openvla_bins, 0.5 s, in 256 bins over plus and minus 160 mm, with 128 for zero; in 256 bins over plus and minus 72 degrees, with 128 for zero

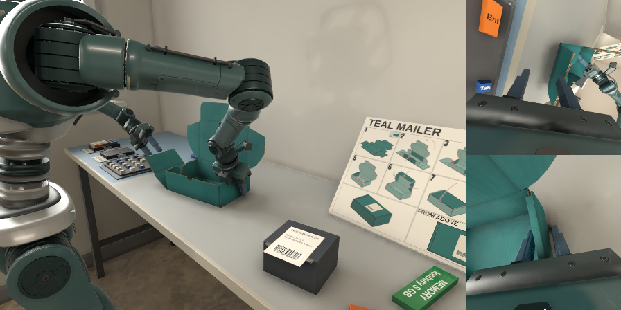R 21 115 999, 26 71 65, 80 22 -56, 30. L -307 -4 1207, 65 73 -21, 50 -62 -60, 51. Base. Camera 422, -2 -96 -29

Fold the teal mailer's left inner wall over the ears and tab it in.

128 127 129 129 128 129 71 174 152 99 128 128 128 117 128 128 128
